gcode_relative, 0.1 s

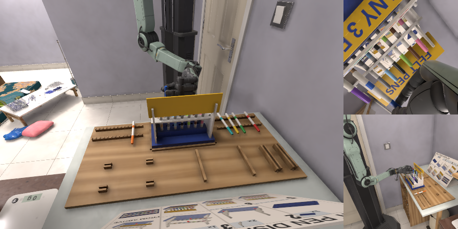R 212 469 202, 98 8 18, -9 99 6, 0, tips 19 45 149, 21 69 151, 8 54 78, -14 51 69. Base. Camera 453 913 489, -39 -68 -62, -86 51 -1

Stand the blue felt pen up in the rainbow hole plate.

G91 G1 X-0.1 Y0.1 Z-2.7
